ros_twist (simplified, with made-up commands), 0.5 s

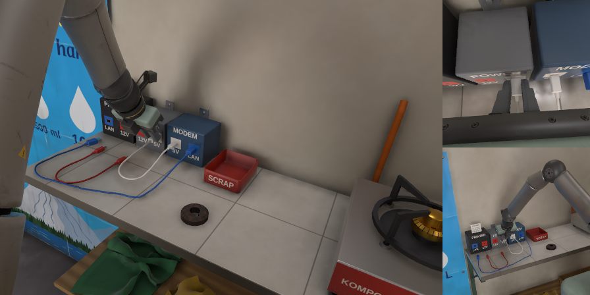R 641 262 61, 58 0 -82, 0 -100 0, 16. Camera 22 -224 464, 80 36 -48, 45 -89 8

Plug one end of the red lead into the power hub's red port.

twist: {linear: {x: -0.007, y: 0.000, z: 0.016}, angular: {x: 0.00, y: 0.00, z: 0.00}}
gripper: {position: 0.029}
